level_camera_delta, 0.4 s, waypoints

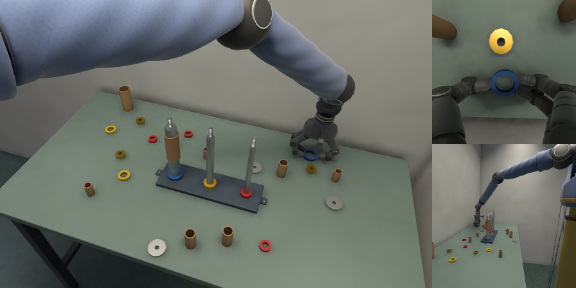R 366 854 798, -2 100 1, -95 -2 31, 47, tips 0 -35 160, 15 35 162, -15 35 161. Base. Camera 859, 2 71 71, 100 -2 0

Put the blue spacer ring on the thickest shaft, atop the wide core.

R498501500499499499483t500504499i500496498m500496498 B500500501
